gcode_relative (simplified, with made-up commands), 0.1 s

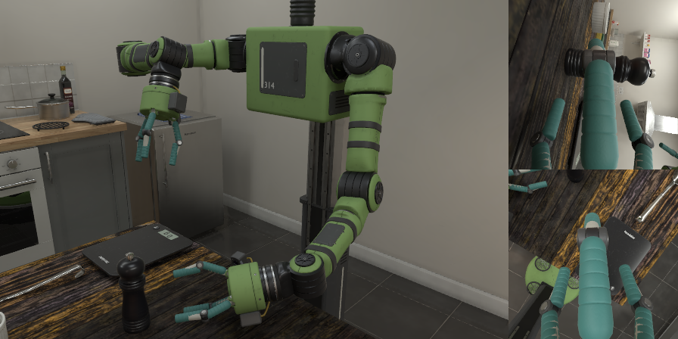R 507 -24 262, 40 22 -89, 86 -43 28, 73. L 595 181 57, 75 -64 -17, 45 30 84, 81. Camera 963 725 509, -68 -67 -31, -70 71 0

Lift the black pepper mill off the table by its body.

T2 G91 G1 X12.4 Y-15.2 Z-1.2 A-0.2 B0.0 C-1.3 S81.0
